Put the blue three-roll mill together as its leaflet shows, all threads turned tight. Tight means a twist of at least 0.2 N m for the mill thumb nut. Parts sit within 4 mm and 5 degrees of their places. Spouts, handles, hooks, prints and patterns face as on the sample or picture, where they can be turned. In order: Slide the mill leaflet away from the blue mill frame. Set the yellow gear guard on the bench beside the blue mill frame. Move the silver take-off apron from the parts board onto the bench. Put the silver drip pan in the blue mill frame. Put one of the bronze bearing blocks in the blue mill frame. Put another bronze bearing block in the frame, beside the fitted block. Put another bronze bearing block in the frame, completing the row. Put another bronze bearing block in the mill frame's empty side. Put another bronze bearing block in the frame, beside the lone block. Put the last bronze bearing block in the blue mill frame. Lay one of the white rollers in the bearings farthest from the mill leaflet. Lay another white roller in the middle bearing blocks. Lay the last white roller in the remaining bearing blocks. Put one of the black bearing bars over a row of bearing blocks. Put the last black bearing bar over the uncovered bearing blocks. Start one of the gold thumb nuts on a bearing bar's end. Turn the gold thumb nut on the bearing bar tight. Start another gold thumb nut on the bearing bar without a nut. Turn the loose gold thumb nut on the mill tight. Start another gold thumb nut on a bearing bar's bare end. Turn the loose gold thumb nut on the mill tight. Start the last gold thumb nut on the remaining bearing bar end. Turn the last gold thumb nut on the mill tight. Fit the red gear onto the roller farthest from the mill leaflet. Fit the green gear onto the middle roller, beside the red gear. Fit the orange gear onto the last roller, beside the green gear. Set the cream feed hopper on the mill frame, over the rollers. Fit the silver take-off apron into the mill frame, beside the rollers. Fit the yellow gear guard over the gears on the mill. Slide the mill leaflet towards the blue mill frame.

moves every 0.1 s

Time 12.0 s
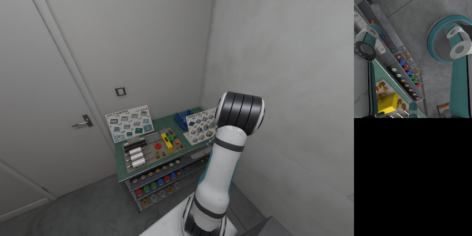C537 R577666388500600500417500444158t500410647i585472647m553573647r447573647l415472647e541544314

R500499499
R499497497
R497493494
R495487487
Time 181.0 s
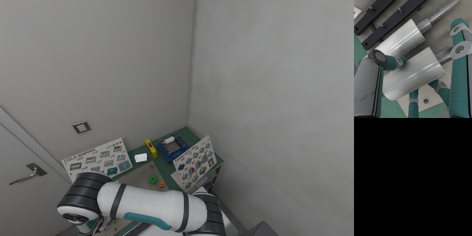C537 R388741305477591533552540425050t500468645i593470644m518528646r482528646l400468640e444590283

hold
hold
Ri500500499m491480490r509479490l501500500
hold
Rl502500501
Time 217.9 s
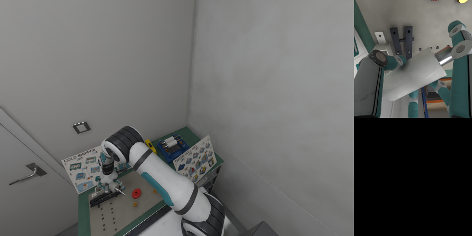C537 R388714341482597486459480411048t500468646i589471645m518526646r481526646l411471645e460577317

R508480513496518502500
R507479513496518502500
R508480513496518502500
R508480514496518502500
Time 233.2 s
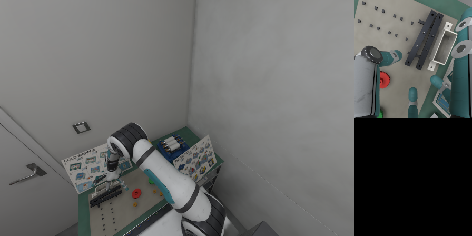C537 R389715344478596482493517598070t500457647i605466636m525534647r475535646l388464630e461578319

R481530483508485494500
R480530482508485494500
R480530482509485494500
R481528483508485494500
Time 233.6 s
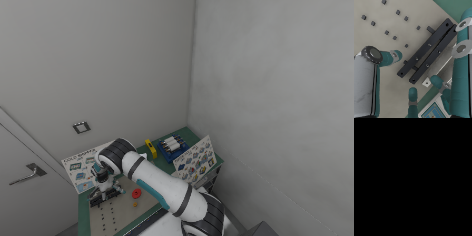C537 R380729336491599491471506595070t500457647i605466636m525534647r475535646l388464630e450593313

R483526484507487494500
R486521487506490496500
R491513491505493498500
R497506496503496499500
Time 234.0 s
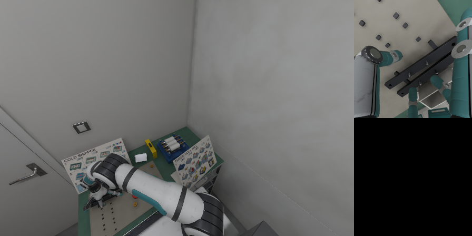C537 R374739331499600499456500590070t500457647i605466636m525534647r475535646l388464630e444605307

R500501499
hold
hold
R502499499
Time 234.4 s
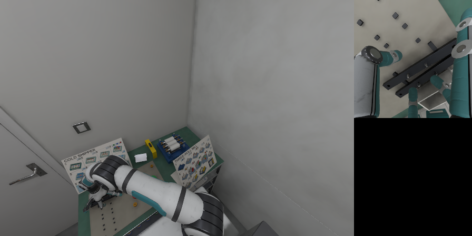C537 R373740330500600500454500589070t500457647i605466636m525534647r475535646l388464630e443606307

R502501499
R502503499
R502507499
R503511499500499500500
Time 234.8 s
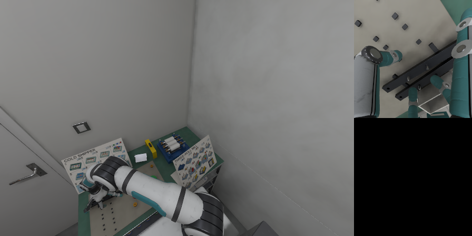C537 R374742330500600500454500589070t500457647i605466636m525534647r475535646l388464630e443607307

R504512499
R503510499
R503508499
R503505498
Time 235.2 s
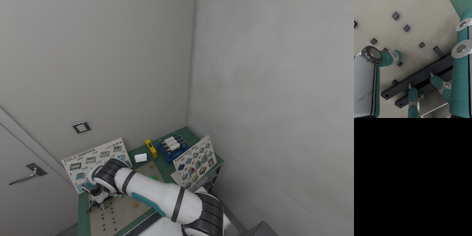C537 R375747330500600500454500589070t500457647i605466636m525534647r475535646l388464630e443611307

R503502496
R504500493
R505497492
R505495492m501499500
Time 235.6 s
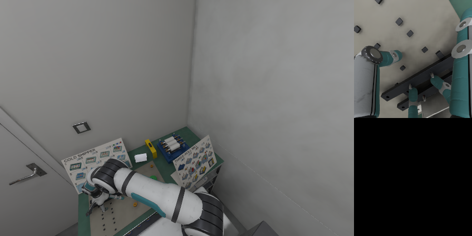C537 R376747327500600500454500589071t500457647i605466636m525536647r474536646l388464630e442610306

R504492494
R503488497r500498500
R502487499
R502490500r500499500
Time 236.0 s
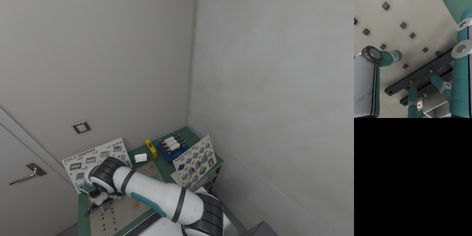C537 R376743326500600500454500589070t500457647i605466636m526535647r474534646l388464630e443605305

R501494500
R501496500
R501498500
hold
hold
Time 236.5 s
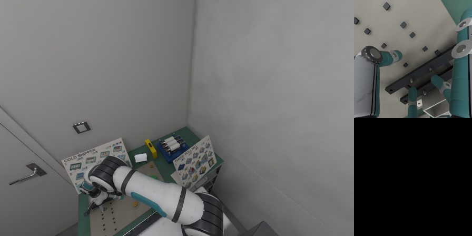C537 R376742326500600500454500589070t500457647i605466636m526535647r474534646l388464630e443604305

R501492501t500504500i508498493m497497500r502498501l499500499
R500485503t500508500m495494500r504495501
R498480507t500511500i507498494m493492500r506492500
R495482510499499500500t500511500m493491500r507491500
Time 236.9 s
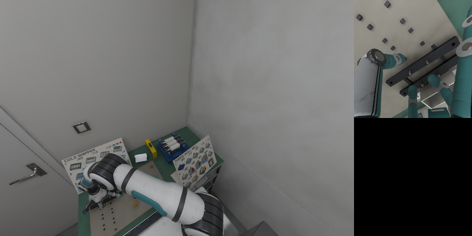C537 R375736328500600500454500589054t500466647i611464631m521529647r478529647l389464631e444601306

R494498512t500506500m493491500r507491500
R495515512t500506500m497495500r504495500
R497520508t500502499m499498499
R499515503t500507498i499500501m497495498r503496498l499499499
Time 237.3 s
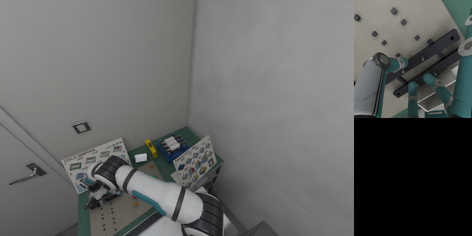C537 R373742332500600499453501588040t500473646i613463629m516522647r483523647l389464631e444608308

R501507500t500502500i500500499m499498500r502498500l498499498
R501501500t500503499i499500500m498497499r503497498
Rt500507497i497501502m496494497r505494497l501501501
Rt500499500i504499496m500501500r499500500l498500498
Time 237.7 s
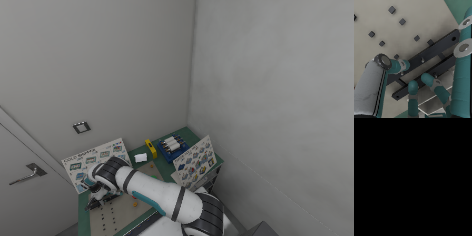C537 R372743333500600499453501588027t500479644i607465634m513518645r487518645l390464632e443610308

Ri504499496m501502501r499502501
R502501500i507498493l496499496
R502504500t500498501i504499496
R502509499501499500500
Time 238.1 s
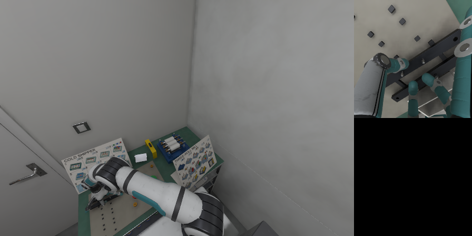C537 R373745333500600500453500588035t500474646i609465632m515520646r486521646l390465632e443611308

R501512499
R501513499
R501510500
R502506500
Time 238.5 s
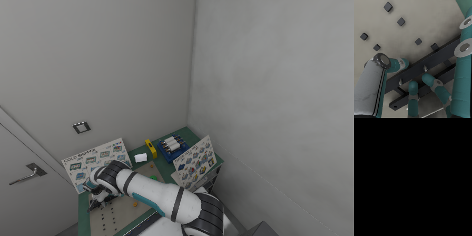C537 R373750333500600500452500588035t500474646i609465632m515521646r486521646l389465631e442616308

R501502500
R501500500
hold
Rt500501500m500499500r500499500l498499498
Rt500505500m498497500r502496500
hold
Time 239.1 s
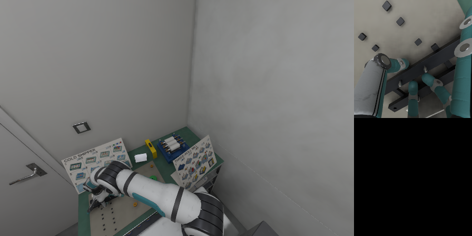C537 R373751333500600500452500588033t500476646i609465632m514520646r486520646l389464631e442617308

Rt500504500m497497500
Rt500504500m497496500r503496500l498499498
Rt500504500
Rt500499500m497496500r503497500
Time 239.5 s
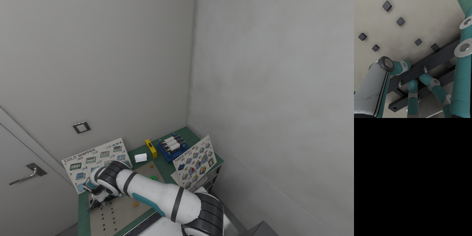C537 R373751333500600500452500588023t500480647i609465632m511516647r489516647l388464630e442617308

Rt500504498i503499497m498497498r502498498l500500499
Rt500509495i500499500m496494496r504494496l503501502
Rt500514493i497501503m495492494r505492494l506502505
Ri495502504r504492495l506502505
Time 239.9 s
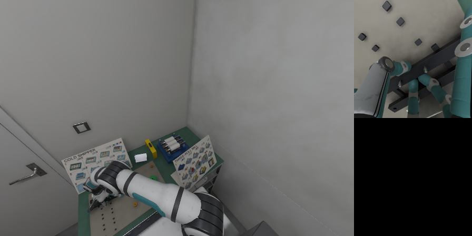C537 R373751333500600500452500588020t500481646i608465634m510515646r490515645l395466636e442617308

Ri494502505m495491495l505501504
Ri494502504r503492496l503501502
R501497500i494502504
R501495500
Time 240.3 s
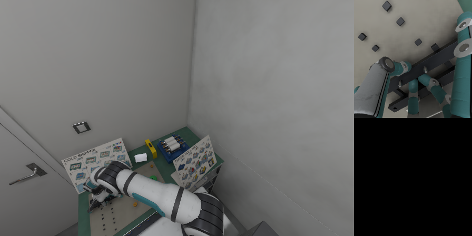C537 R373751333500600500452500588020t500482646i600468640m510515646r490515645l400467640e442617308

R501491500i494502504l503501502
R501486499i494502503m496491496r503491496l505502503
R501482499
R502481500
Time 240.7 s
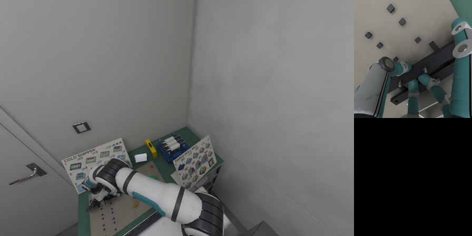C537 R373745332500600500452500588020t500481646i594470643m510515646r490514646l404469642e443613308

R501484500i496501502m497491495l503501502
R501489500
R501493500
hold
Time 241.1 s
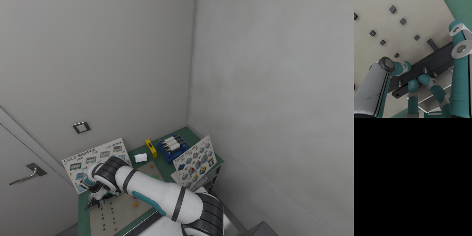C537 R373742333500600500452500588020t500481646i590471645m510515646r490514646l406470644e443609308

hold
hold
R505494503500502500500
R509489507500504500500
R516481515500507500500
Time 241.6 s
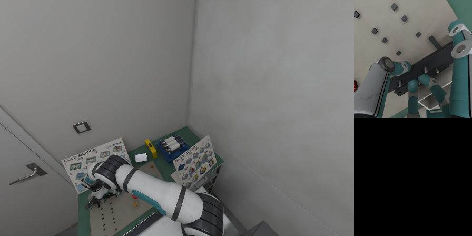C537 R375740334500600500455500589020t500481646i590471645m510515646r490514646l407470644e444607309

R522475522500510500500t500513493i499500500m498490495r502491495l499500499
R526470527500513500500
R529467529500514500500
R530466530500514500500r502491496l502500501
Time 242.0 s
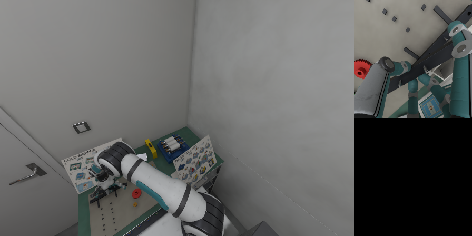C537 R385728346500600500472500596020t500481646i589471645m510514646r490514645l406470643e451593315

R531467530499514500500
R531471531499514500500
R532476532500514499500
R534484534500514499500
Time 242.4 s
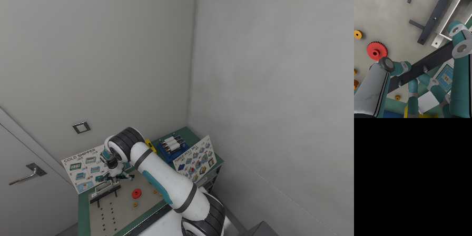C537 R398716360500600499494501600020t500481646i589471645m510514646r490514646l408470644e460582321

R536491536500514500500
R537496537500515500500
R537497537500515500500
R538498537500514500500
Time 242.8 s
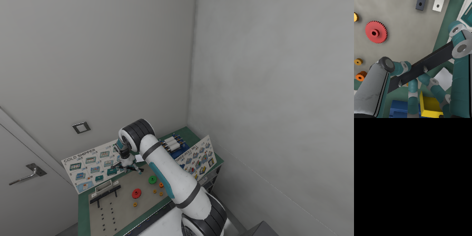C537 R413715376499600499516501599020t500481646i589471645m510514646r490514646l408470644e468579330

R538498538500514500500r501491496
R537498538500514500500
R537497537500514499500
R537498537500514499500
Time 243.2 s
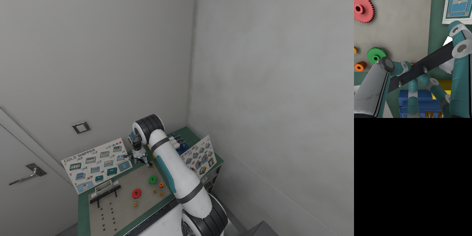C537 R429715393499600498538502593020t500481646i589471645m510514646r490514646l408470644e476580338

R537498538501514500500
R538499537501514500500
R537499537500514500500
R537500537500514500500
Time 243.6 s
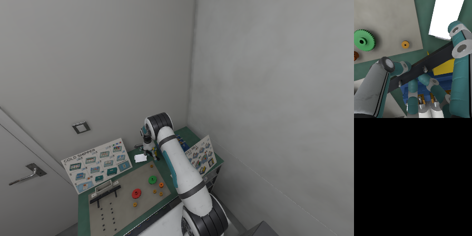C537 R445715411499600499557502582020t500481646i589471645m510514646r490514646l408470644e485583346

R537502538500514500500
R537503537500514500500
R537503536500514500500
R534503534500513500500
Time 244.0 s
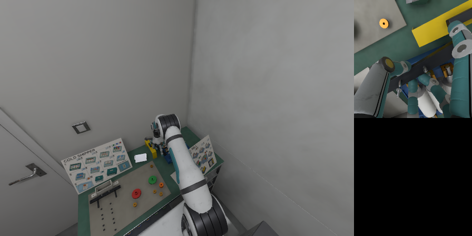C537 R461717427499600498573502568020t500481646i589471645m510514646r490514646l408470644e493591354

R529502529500512500500
R521501520501508500500m499490495r500490496
R513499512501505500500
R506498504
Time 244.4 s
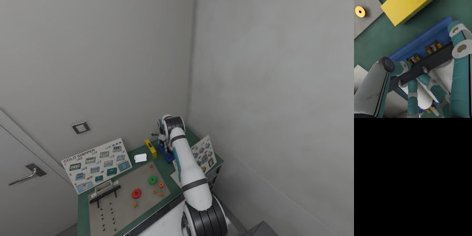C537 R470718437498600498582502557020t500481646i589471645m510514646r489514646l408470644e498597359

hold
R500498499
hold
hold
R500499499
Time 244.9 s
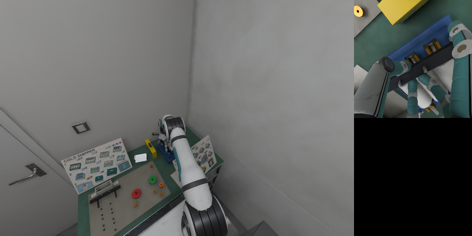C537 R471718438498600499582502557020t500481646i589471645m510514646r489514646l408470644e499598359

R499501500
R499504500499499500500
R499507500
R499509500
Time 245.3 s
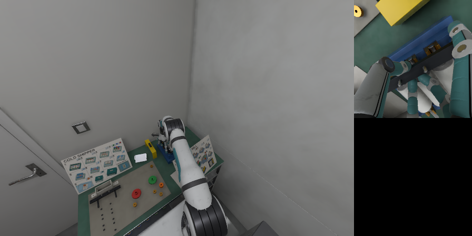C537 R470722438499600497582503558020t500481646i589471645m510514646r489514646l408470644e498601360

R500509500
R501508499
R501505499
R501503499
